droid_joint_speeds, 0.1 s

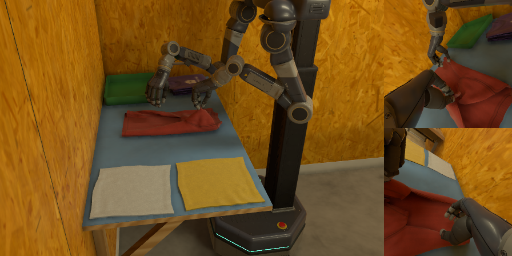R joints -9 22 -6 94 27 -83 -36, 485 -13 886, 5 5 -100, 56 83 6, 30, tips 15 24 124, 21 69 125, 4 70 125, -12 70 122, -28 72 109. L joints -19 -20 -7 136 -3 -72 0, 324 74 905, 12 -6 -99, -90 41 -13, 0, tips 16 -38 126, 20 -52 126, 8 -50 127, -13 -47 122, -27 -49 110. Torso joints 600. Base. Camera 552 1389 1564, -13 -86 -50, -99 15 -1

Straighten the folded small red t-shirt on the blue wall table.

[0.23, 0.59, 0.02, -0.93, 0.37, -0.03, -0.92, 0.68, 0.000, 0.000, 0.000, 0.000, 0.000, 0.000, 0.000, 0.000, 0.000, 0.000, 0.000, 0.000, 0.000, 0.000, 0.000, -0.21, 0.36, -0.69, -0.44, -1.00, -0.21, 1.10, 1.00, 0.000, 0.000, 0.000, 0.000, 0.000, 0.000, 0.000, 0.000, 0.000, 0.000, 0.000, 0.000, 0.000, 0.000, 0.000, 0.000, 0.000, 0.000, 0.00]
